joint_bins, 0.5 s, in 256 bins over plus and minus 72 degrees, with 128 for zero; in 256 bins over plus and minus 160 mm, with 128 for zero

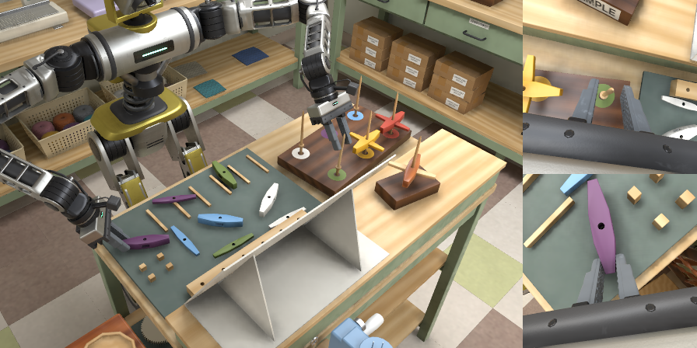R joints 73 81 -93 112 -81 49 -39, 403 -295 30, 22 43 -88, 88 -47 -1, 17. L joints 103 58 -105 104 -112 63 56, 551 280 148, 55 2 -84, 4 -100 0, 30. Torso joints 385. Base. Camera 1229 -530 964, -58 46 -67, 62 78 0

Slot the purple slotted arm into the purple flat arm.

140 118 137 140 111 140 180 0 141 126 133 129 147 138 110 70 127 128 128 128
